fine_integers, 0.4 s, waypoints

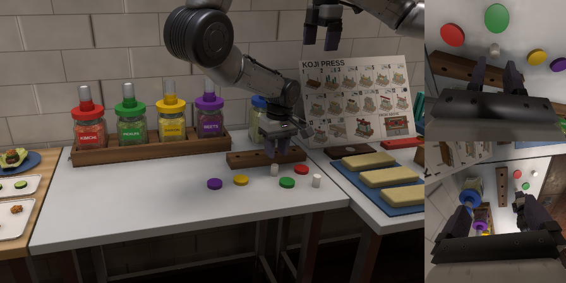R 160 -60 349, -1 1 -100, -98 17 1, 94. L 90 122 81, 0 0 -100, 9 100 0, 32. Base. Camera -560 677 515, 79 -43 -44, -47 -88 0
16020,-6043,34949,20196,-24059,-120,9400,9048,12245,8114,1443,31363,-1,3216,0,0,0

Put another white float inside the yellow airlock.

16011,-6049,34954,20196,-24058,-120,9400,8998,12195,4013,1441,31351,16,3275,-1,-9,0
